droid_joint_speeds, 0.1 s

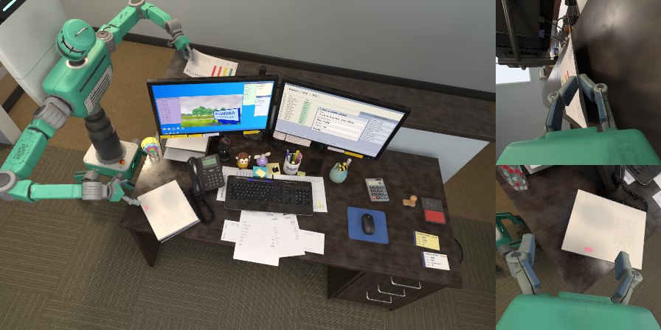R joints 125 94 54 109 114 55 -41, 464 -487 147, 46 50 -73, 74 -67 0, 116. L joints 89 86 100 123 103 34 -76, 503 341 279, 66 -61 -45, -57 -1 -82, 3. Torso joints 224. Base. Camera 1042 -1151 1565, -5 56 -83, 98 20 7

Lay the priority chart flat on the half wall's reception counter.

[0.00, 0.00, 0.00, -0.01, 0.00, 0.00, -0.01, 0.00, -0.06, 0.18, -0.10, 0.21, -0.08, -0.15, 0.01, 1.00, 0.000, 0.000, 0.000, 0.00]
